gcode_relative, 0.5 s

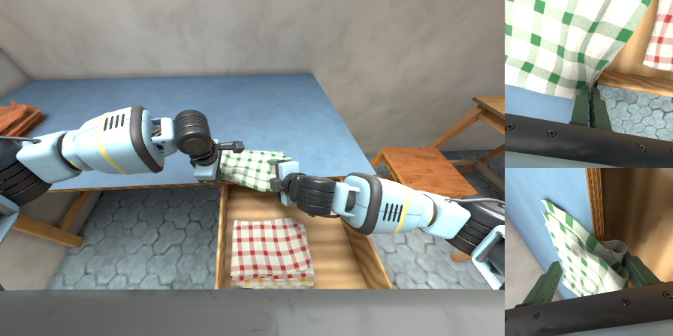R 524 -66 809, 70 31 -65, -65 -11 -75, 84. L 515 106 816, 16 -8 -98, -98 5 -17, 4. Base. Head 0 52. Camera 206 0 1251, 62 0 -78, 0 -100 0

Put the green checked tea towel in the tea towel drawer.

T1 G91 G1 X-7.2 Y-1.3 Z6.2 A0.0 B0.0 C0.0 S66.7
T2 G91 G1 X0.0 Y0.0 Z0.0 A0.0 B0.0 C0.0 S5.9
